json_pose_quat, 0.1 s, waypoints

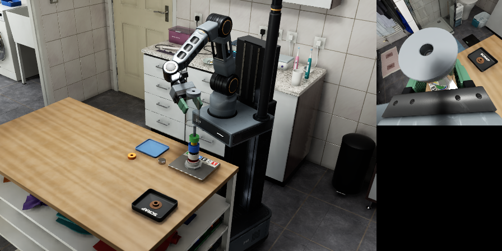R 458 233 310, 8 86 -50, 100 -9 0, 57. Base. Camera 1338 1299 1001, -55 -68 -49, -79 62 3
{"arm": {"position": [0.458, 0.233, 0.310], "rotation": [0.340, -0.639, -0.583, -0.369], "gripper": 0.057}, "base": [0.000, 0.000, 0.000]}

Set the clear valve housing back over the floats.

{"arm": {"position": [0.436, 0.225, 0.290], "rotation": [0.338, -0.642, -0.582, -0.367], "gripper": 0.049}}
